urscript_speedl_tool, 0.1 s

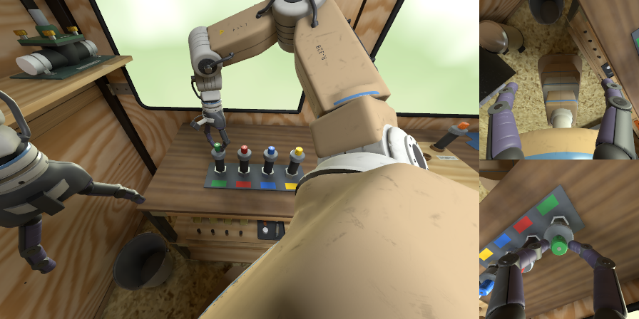R -81 384 452, 1 100 -2, -76 2 64, 28, tips 0 -23 146, 0 22 146. L -252 289 115, 0 100 0, 62 0 79, 126, tips 0 75 146, 0 -74 147. Base. Head -52 45. Camera 542, 0 71 70, 100 0 0

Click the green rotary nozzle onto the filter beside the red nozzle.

speedl(in_tool([0.000, 0.000, 0.000, 0.00, 0.00, 0.00]), a=5) # right
rq_move(187) # right
set_thumb([0.000, 0.000, 0.000]) # right
set_index([0.000, 0.000, 0.000]) # right
speedl(in_tool([0.000, 0.000, 0.000, 0.00, 0.00, 0.00]), a=5) # left
rq_move(0) # left
set_thumb([0.000, 0.000, 0.000]) # left
set_index([0.000, 0.000, 0.000]) # left
set_base([0.000, 0.000, 0.00])
set_head([0.00, 0.00])
